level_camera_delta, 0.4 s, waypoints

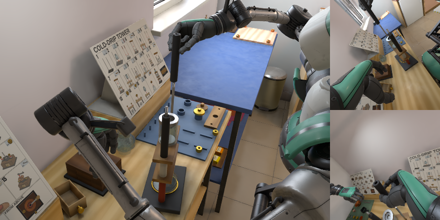R 48 308 775, -44 44 -78, -87 -1 49, 7, tips 15 32 124, 16 64 125, 7 44 66, -10 42 60, -21 40 54. L -117 465 493, 0 100 0, -19 0 -98, 66, tips 15 -6 124, 24 -86 125, 6 -87 126, -10 -40 66, -21 -39 60. Base. Camera 1565, 2 55 83, 100 -4 0

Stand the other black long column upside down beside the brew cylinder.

R500615500500500499493t501505499i501495499m500500500r500500500l500500500 L500500500t500500500i500500500m500500500r500500500l500500500 B500500500
